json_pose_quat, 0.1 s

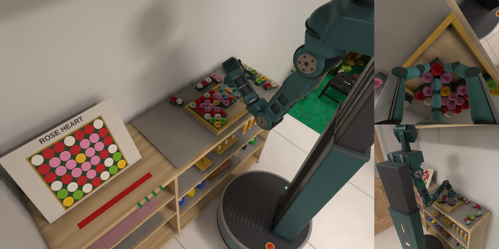R 365 -201 826, 0 0 -100, 8 100 0, 34, tips 0 -24 152, 22 13 152, -22 13 151. Base. Camera 129 765 1731, 29 -58 -76, -89 -45 0
{"arm": {"position": [0.365, -0.201, 0.826], "rotation": [0.001, -0.039, -0.999, 0.000], "gripper": 0.034, "thumb": [0.000, -0.024, 0.152], "index": [0.022, 0.013, 0.152], "middle": [-0.022, 0.013, 0.151]}, "base": [0.000, 0.000, 0.000]}

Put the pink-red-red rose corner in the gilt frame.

{"arm": {"position": [0.369, -0.210, 0.843], "rotation": [0.002, -0.033, -0.999, 0.000], "gripper": 0.035, "thumb": [0.000, -0.026, 0.153], "middle": [-0.023, 0.013, 0.151]}}
